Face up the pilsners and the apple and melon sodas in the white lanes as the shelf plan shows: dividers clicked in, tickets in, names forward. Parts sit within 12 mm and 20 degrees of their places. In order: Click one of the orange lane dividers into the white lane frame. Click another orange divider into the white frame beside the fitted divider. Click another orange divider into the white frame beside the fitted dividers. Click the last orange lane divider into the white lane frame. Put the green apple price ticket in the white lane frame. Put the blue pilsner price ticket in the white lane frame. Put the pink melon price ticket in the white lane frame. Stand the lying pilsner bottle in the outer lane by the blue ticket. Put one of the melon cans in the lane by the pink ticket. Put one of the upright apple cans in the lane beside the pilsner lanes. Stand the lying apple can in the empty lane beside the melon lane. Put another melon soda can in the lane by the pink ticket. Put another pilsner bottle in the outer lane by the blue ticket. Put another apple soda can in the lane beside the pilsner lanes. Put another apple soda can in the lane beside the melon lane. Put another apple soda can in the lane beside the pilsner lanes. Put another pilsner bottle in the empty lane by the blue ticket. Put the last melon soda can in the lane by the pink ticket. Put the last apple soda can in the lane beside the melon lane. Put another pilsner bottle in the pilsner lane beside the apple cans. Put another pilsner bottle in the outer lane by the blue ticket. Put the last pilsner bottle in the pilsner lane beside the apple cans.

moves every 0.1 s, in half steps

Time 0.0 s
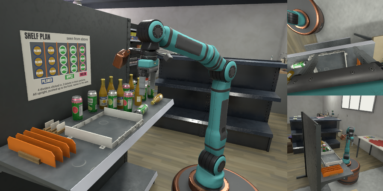C515 R504548442500600500464500407110

R504498501
B500504500
B501516500
B501531500
R499500496 B502545500
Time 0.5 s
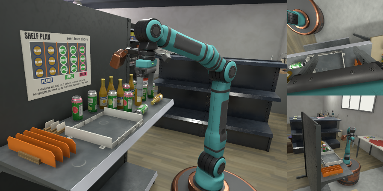C515 R501548435500600500464500407110

B502555500
B503560500
B503560500
B502556500
B502547500
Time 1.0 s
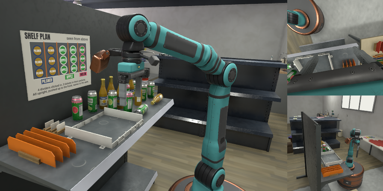C515 R488548407500600500464500407110

B501534500
B501518500
hold
hold
hold
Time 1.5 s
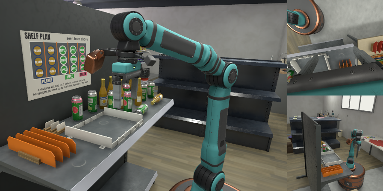C515 R486547402500600500464500407110

hold
hold
hold
R499500504500500500485
R477512514
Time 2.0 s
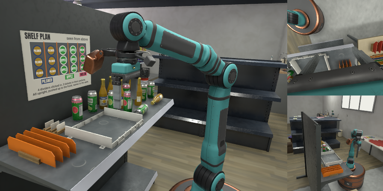C515 R485548402500600500464500407095

R447528528500502500475
R414546542
R393556554500502500485
R382562558500502502500
R379564561500504502486
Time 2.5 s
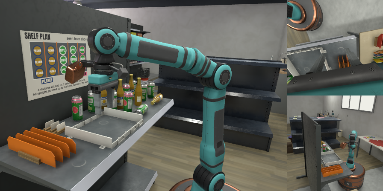C515 R463560411501600500462500407055

R377564561
R377564561502504502485
R377564561
R377564561502502502485
R377564561500502502500
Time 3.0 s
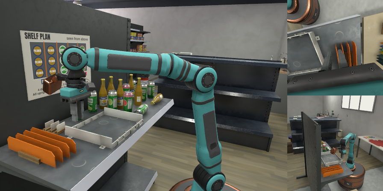C515 R435575425500600500460500408020

R380564559500502502496
R393558554
R411546545500502502500
R445526528
R477510514
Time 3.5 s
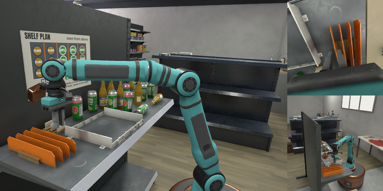C515 R414587434500600499459500409016

hold
R504496501502500500500
hold
hold
R477508514
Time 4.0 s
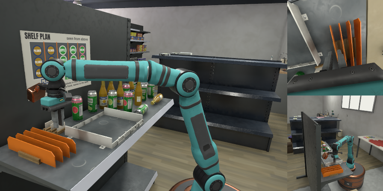C515 R414587435500600500459500409016

R452524525500502500500
R439556530
R446578526
R470582516
R488568508
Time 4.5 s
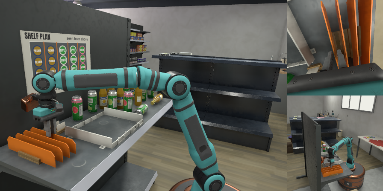C515 R402601440501600500458501409016

R502542502
R504518501500500502497
hold
R502498500500500502487
hold
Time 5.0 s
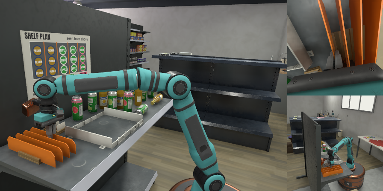C515 R403605440500600500458500409002

hold
hold
R502494500
R502472500
R509446504
R543428519
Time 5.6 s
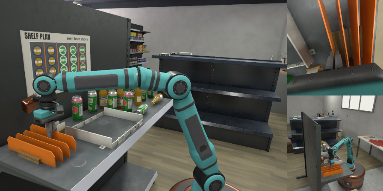C515 R403600440500600500458500409002

R582430539
R615444556
R630462563
R636480564
R638488565500498498500
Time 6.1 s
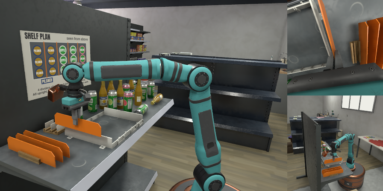C515 R429591453499600500458499409002

R636490564
R630488563
R610486553
R584486540
R549490522
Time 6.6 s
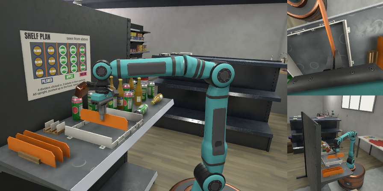C515 R454589465500600500459500409002

R522494511
hold
hold
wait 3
R504494501
hold
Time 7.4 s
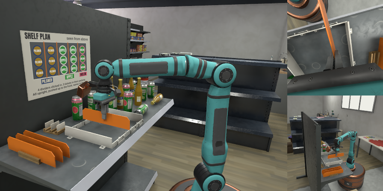C515 R456589465500600500459500409002

R504494501
R504496501
hold
hold
R486512507
R468526516500498500500
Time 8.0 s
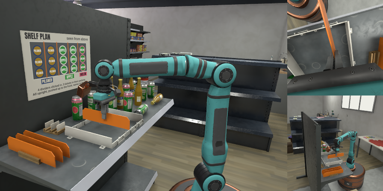C515 R454590466500600500459500409002

R446538526
R439540530
R452538525
R472534515
R491520506
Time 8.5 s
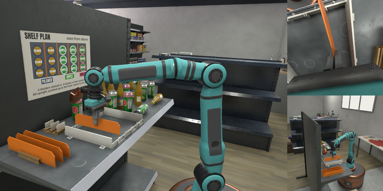C515 R444599471500600500460500408002

hold
hold
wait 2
R502502500
R502508502
R502510502
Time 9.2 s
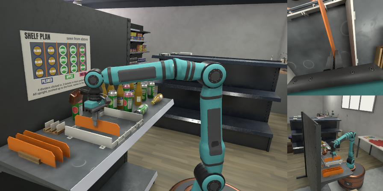C515 R443601471500600500460500408002

R502510502
R502510500
R502510500
R504510501
R504510501
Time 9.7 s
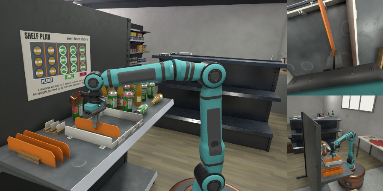C515 R443604471500600500460500408002

R504510501
R502510500
R502512500
R502512500
R502510500
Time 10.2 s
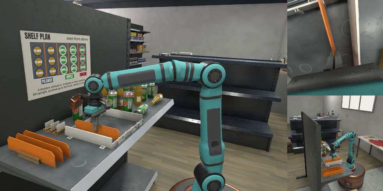C515 R443607471500600500460500408002

R502510500
R504510501
R502514500
R502514502500500500500
hold
R502506500
R502502500
R502496500
R502492500
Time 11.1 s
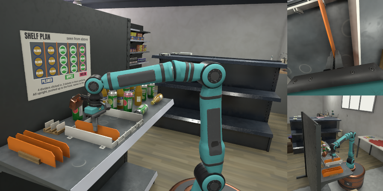C515 R443607471500600500460500408002

R504488501
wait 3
R502490500500500500510
R504492501500500500508
R502494500
R502492502
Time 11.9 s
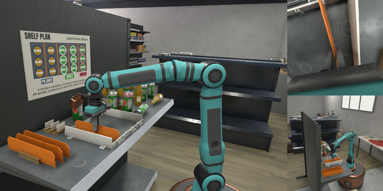C515 R444606471500600500460500408012

R502466502
R500436498
R484414476
R465412452
R442434423
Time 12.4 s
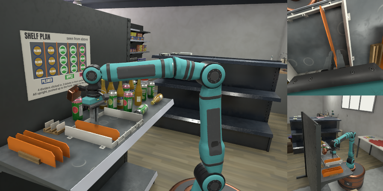C515 R441593467500600500460500408010

R428458402
R418482389500502500503
R415492385500502500505
R417496385
R420494390
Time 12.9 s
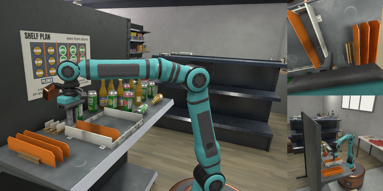C515 R422588443500600501459501409015

R428492402498500502500
R441490419
R463492450
R486494477
hold
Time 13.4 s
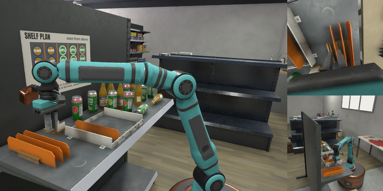C515 R410587427500600500459500409015

hold
hold
hold
hold
R477508514
R452522527500502500500
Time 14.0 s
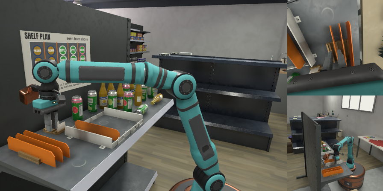C515 R410587427499600500459500409015

R438554532
R447576528
R470580516
R488568508
R500542502
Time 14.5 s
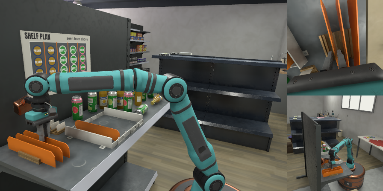C515 R399603432500600500458500409015

R504520501500500500497
hold
R502498500500500500488
hold
hold
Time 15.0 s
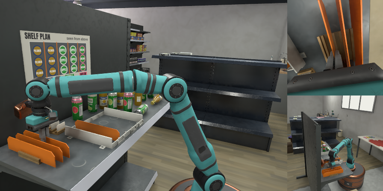C515 R399605432500600500458500409002

hold
R504492501
R504470503
R511442508
R536426536
R566428568
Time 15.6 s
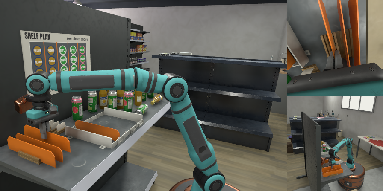C515 R401598434500600500458500409002

R593442596
R606458609
R610476612500498500500
R611484615
R611490615
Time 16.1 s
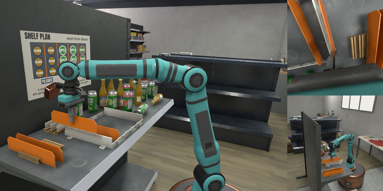C515 R423590458500600499459499409002

R611496615
R605518607
R596540599
R579552581502498500500
R561546561
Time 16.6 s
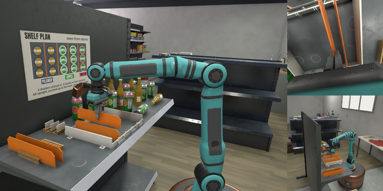C515 R446595481500600499459499409002

R536526536
R515510515
hold
hold
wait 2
R502502500
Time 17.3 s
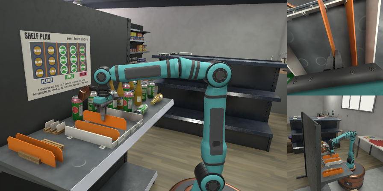C515 R450599486500600500460500408002

R502506500
R502510500
R502510500
R504512501
R504512501
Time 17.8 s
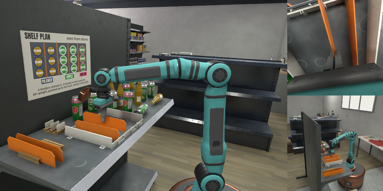C515 R450602486500600500460500408002

R504512501
R502510500
R502510500
R502510500
R502510500
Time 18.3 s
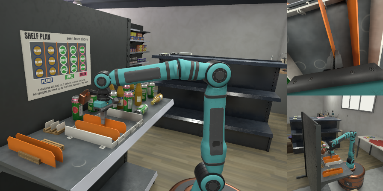C515 R450605486500600500460500408002

R502510500
R502512500
R502512500
R502512500
R502512500
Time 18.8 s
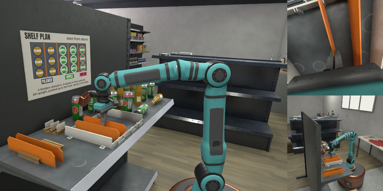C515 R450607486500600500460500408002

R502514500
hold
R502510500
R502504500500500500500
R502500500
R502494500
R502490500
R502488500
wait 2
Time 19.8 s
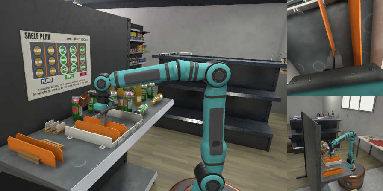C515 R450607486500600500460500408002

R502490500500500500510
R502492500500500500508
R502494500
R502492500
R502466500
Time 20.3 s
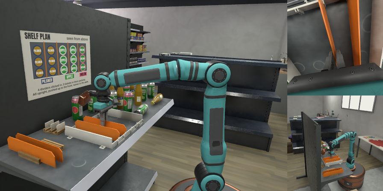C515 R450606486500600500460500408010

R500438498
R488418477
R471414453
R449432420
R435456399500500500504
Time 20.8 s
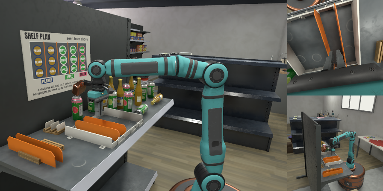C515 R444590476500600500460500408010

R427480385
R426492383
R426496383498502500500
R426498383
R426498383
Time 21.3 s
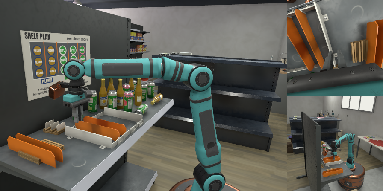C515 R426588449500600500459501409014

R426498383
R425496385
R429494388
R437492399
R448490416
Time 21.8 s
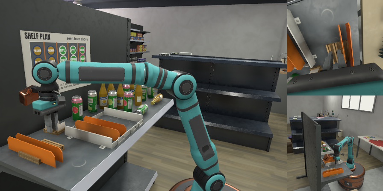C515 R410587424500600500459501409014

R469492451
R488494479500502502500
hold
hold
hold
R502498500
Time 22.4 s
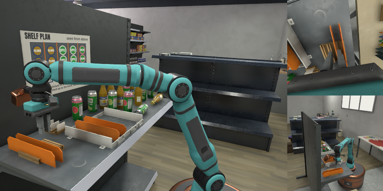C515 R407587419500600500458500409014

hold
R488502508
R463512519
R445538530
R443568529
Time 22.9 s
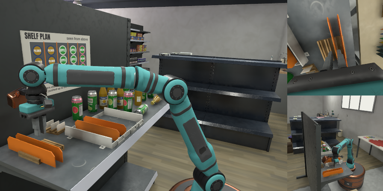C515 R400591422500600500458500409014

R459582522
R479576512
R495554505
R504528501
R504510501500500500497
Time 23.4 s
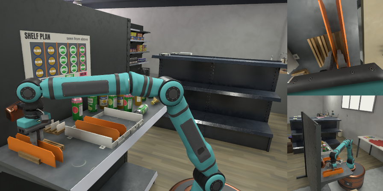C515 R396605424500600500458500409013

hold
R502498500500500500489
hold
hold
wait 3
R502482500
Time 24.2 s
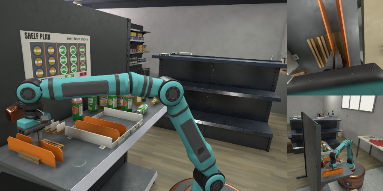C515 R396606424500600500458500409002

R502458502
R516436520
R545428552
R571436584
R589452606
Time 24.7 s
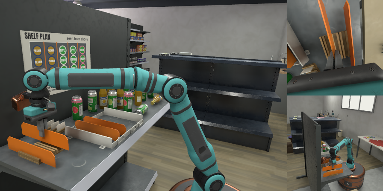C515 R402594432500600500458500409002

R593470615500498500500
R596480618
R596486618
R598486618
R598488620
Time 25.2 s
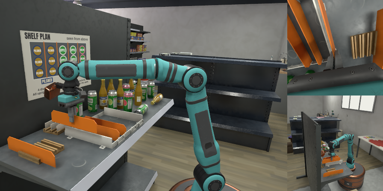C515 R423590458500600500459500409002

R598488620
R596494618
R596498618
R593514615
R588534608500498500500
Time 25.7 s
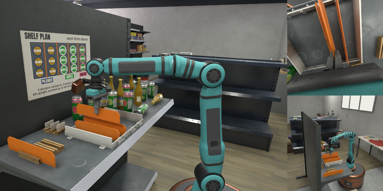C515 R444590485500600499459499409002

R577548593
R561550574
R539536547
R520518522
hold
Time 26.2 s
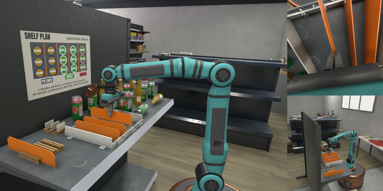C515 R456599500500600499460499409002

hold
hold
hold
hold
R500498500
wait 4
R502502498
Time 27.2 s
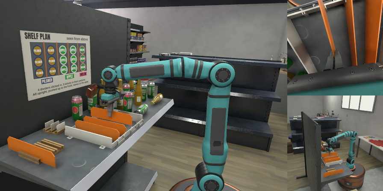C515 R456599501500600500460500409002

R502508498
R502512500
R504512501
R504510501
R502510500
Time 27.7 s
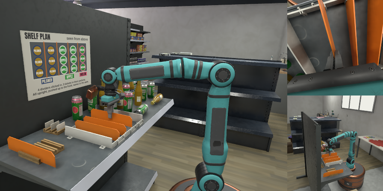C515 R456602500500600500460500409002

R502510500
R502510500
R502510500
R502510500
R502512500
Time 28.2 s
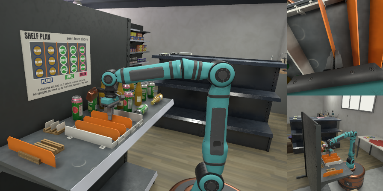C515 R456605501500600500460500408002

R502512500
R502512498
R502510498
R502510500
R502512500
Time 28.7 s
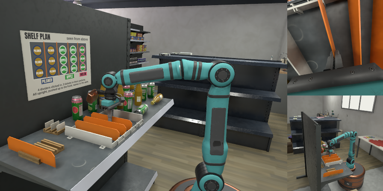C515 R456607500500600500460500408002

R502514500
hold
R500510500
R500506500
R500500500
R500496500
R500490500
R500488500
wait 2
R502490500500500500510
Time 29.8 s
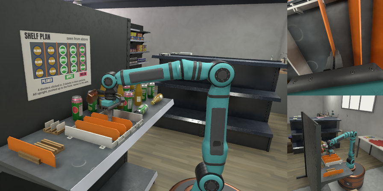C515 R456608501500600500460500408002

R502492500500500500508
hold
R502490500
R502462500
R499430494
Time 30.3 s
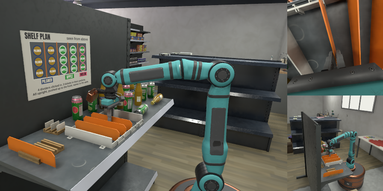C515 R456605501500600500460500408010

R484408468
R462410435
R440432402
R428458381
R424480370
